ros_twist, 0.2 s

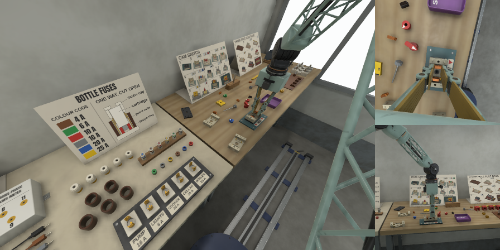R 801 64 65, 0 0 -100, -45 -89 0, 22. Base. Camera 55 238 602, 65 24 -72, 35 -94 0

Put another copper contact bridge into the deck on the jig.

twist: {linear: {x: 0.000, y: 0.000, z: -0.015}, angular: {x: 0.00, y: 0.00, z: 0.00}}
gripper: {position: 0.018}
cmd_vel: {linear: {x: 0.000, y: 0.000}, angular: {z: 0.00}}
